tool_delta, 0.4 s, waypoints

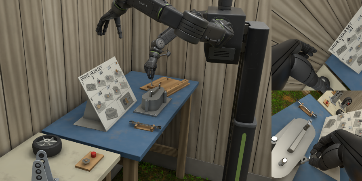R 112 628 1819, 1 100 1, -46 1 -89, 7, tips 13 31 105, 20 50 105, 5 51 106, -9 36 47, -18 35 43. L -95 279 1338, 0 100 0, 79 0 -61, 81, tips 13 10 103, 18 -89 104, 3 -90 105, -11 -90 102, -24 -88 86. Base. Camera 782, 1 37 93, 100 -2 0

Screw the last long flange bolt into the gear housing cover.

R495519509500499499493t499509497i499497499m500493497r500500500l501499500 L500500500 B500500500
